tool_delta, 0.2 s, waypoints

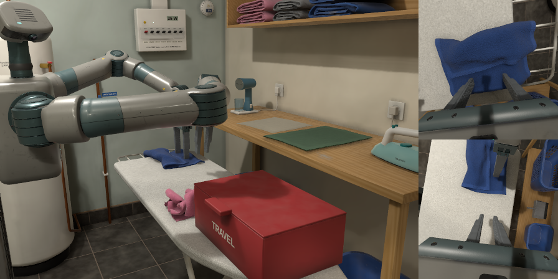R -33 397 1359, -12 97 22, 89 0 46, 27. L -125 470 1557, 0 100 0, -46 0 89, 85. Base. Camera 1369, 0 25 97, 100 2 0

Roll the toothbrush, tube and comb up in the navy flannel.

R500500500499499501500 L516500502 B500500500
